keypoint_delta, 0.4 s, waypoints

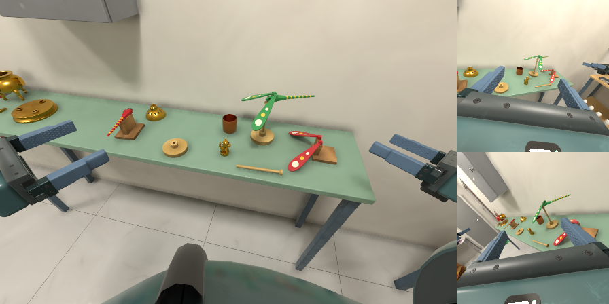R 312 259 285, -58 7 81, 79 30 54, 110. L -242 217 245, 63 7 77, 77 0 -63, 110. Base. Head -10 44. Camera 1289, 0 70 71, 100 0 0

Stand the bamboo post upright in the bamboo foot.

R497502508529522515460493474
